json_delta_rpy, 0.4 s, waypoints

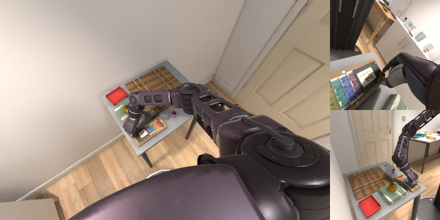R 401 23 826, -1 0 -100, -65 76 0, 7, tips 12 27 104, 13 57 105, 5 37 62, -8 34 56, -18 33 50. Base. Head -22 61. Camera 113 -25 1507, 46 -18 -87, -37 -93 0

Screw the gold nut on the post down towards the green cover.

{"arm": {"position": {"x": 0.0, "y": -0.3, "z": -0.2}, "rotation": {"roll": -0.1, "pitch": -0.1, "yaw": -0.2}, "grip": 0.00, "thumb": {"thumb_x": 0.9, "thumb_y": 6.8, "thumb_z": -1.6}, "index": {"index_x": 1.0, "index_y": -7.0, "index_z": -2.0}, "middle": {"middle_x": 0.0, "middle_y": 0.0, "middle_z": -3.0}, "ring": {"ring_x": 0.0, "ring_y": 0.0, "ring_z": -2.0}, "little": {"little_x": 1.0, "little_y": 0.0, "little_z": -2.0}}, "base": {"forward": 0.0, "left": -0.2, "turn_left": 0.0}}
